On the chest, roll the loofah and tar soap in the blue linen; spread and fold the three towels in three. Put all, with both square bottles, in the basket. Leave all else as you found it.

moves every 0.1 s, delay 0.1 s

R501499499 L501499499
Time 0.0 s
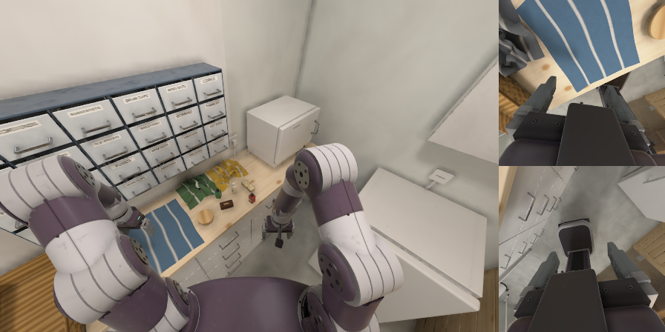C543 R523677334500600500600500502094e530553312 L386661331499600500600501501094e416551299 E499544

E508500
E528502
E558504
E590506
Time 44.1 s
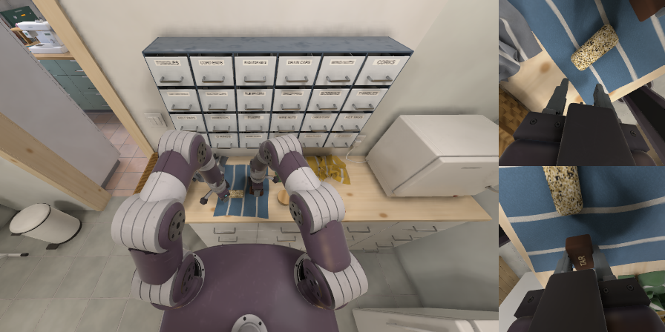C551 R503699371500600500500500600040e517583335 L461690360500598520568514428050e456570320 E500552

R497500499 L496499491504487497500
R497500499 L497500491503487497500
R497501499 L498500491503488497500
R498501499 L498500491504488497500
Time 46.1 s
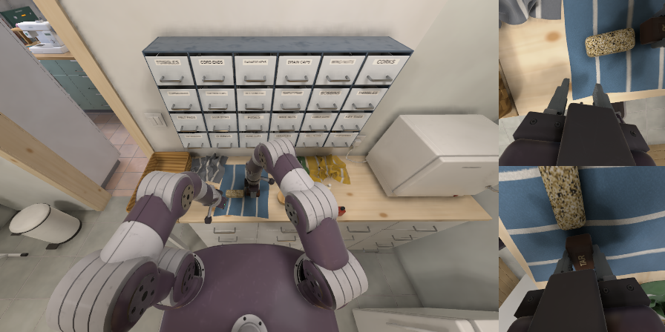C551 R499703371500600500500500600040e515587336 L457691352500594534593512466047e453576300 E500552

hold
hold
R501501498500499500516
hold
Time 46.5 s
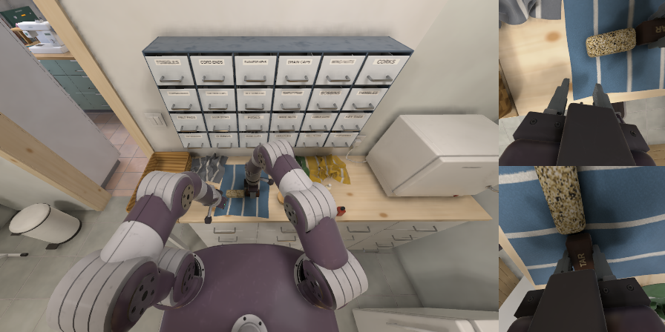C551 R499705371500600500500500600040e514588336 L457691352500594534593512466047e453576300 E500552

R501500499500500501500
hold
hold
hold
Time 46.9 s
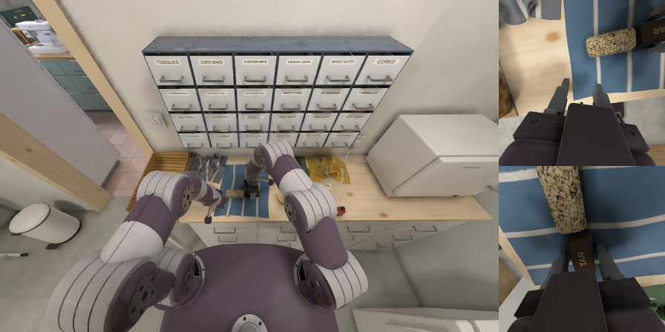C551 R499705371500600500499500600056e514589336 L457691352500594534593512466047e453576299 E500552

R500496499 L500499498499502501500
R500491499 L500500497497504502500
R500486499 L500500496494507502500
R500482500 L500501496493510503500
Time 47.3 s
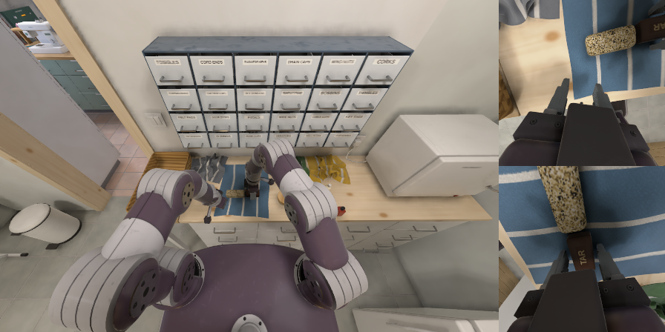C551 R499703371500600500499500600056e515587336 L457691352500595532592512463047e453575301 E500552

R501483500 L500501496493511504500
R501486498 L499501495494512503500
R501491497 L500501495495512502500
R502494496500500500497 L500501496495512503500
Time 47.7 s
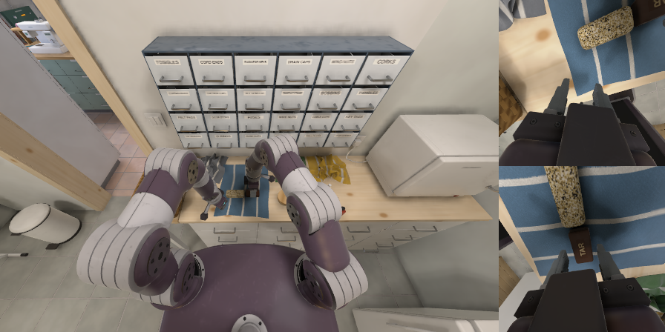C551 R499696371500600500499500600056e515581334 L457691350500598521583512445047e454570315 E500552

R504497493 L499501497496513503500
R506497491 L499501497497513502497
R508497487 L500501497497513502500
R509498484500500500497 L500502496497513502497
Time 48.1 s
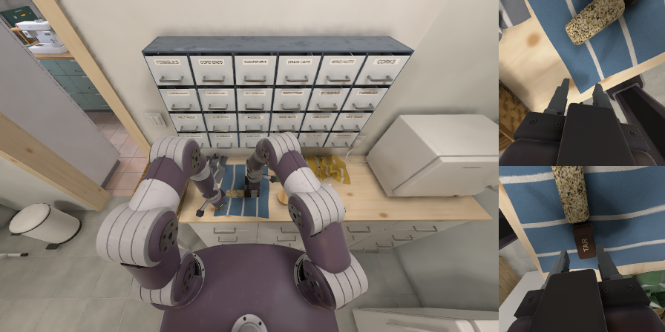C551 R500695368500600500499500600053e516579333 L457692349500599516571511431045e454569320 E500552

R509498483 L500502496497514502500
R510498482500500499496 L500502497497514501497
R510499481 L500502497497513501500
R509499481499500500497 L499502497498513502500
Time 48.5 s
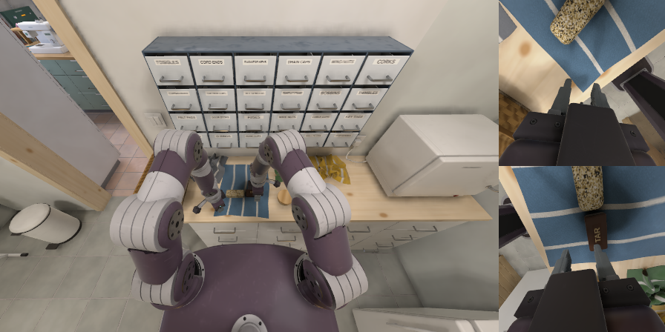C551 R505694360500600501500499600046e518574330 L456693348500600510553508416039e455569327 E500552

R508499482 L499503497498514502500
R507499482 L500503497498514501500
R506501484 L500504496497514500500
R505503485 L499505497497514500500
